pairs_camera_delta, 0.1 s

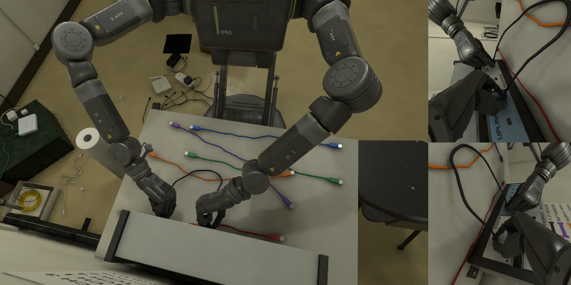R -155 216 803, -7 93 35, 97 15 -21, 4, tips 17 34 123, 18 62 126, 7 45 63, -10 43 56, -22 41 51. L -19 243 775, -13 93 35, 97 19 -15, 5, tips 17 -32 124, 16 -60 126, 7 -45 62, -10 -43 56, -22 -42 51. Camera 1653, -9 -43 -90

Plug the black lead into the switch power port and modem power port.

R: position x=+3 y=-4 z=+3 rotation rx=-4.4 ry=-0.9 rz=+0.9 grip=+3 thumb thumb_x=+0 thumb_y=-2 thumb_z=+0 index index_x=+0 index_y=+2 index_z=+0 middle middle_x=+0 middle_y=+0 middle_z=+0 ring ring_x=+0 ring_y=-1 ring_z=+0 little little_x=+1 little_y=+0 little_z=+0 | L: position x=+0 y=-6 z=+6 rotation rx=-3.9 ry=-0.7 rz=+0.7 grip=+3 thumb thumb_x=+0 thumb_y=+2 thumb_z=+0 index index_x=-1 index_y=-2 index_z=+0 middle middle_x=+0 middle_y=+0 middle_z=+0 ring ring_x=+0 ring_y=+0 ring_z=+0 little little_x=+0 little_y=+0 little_z=+0
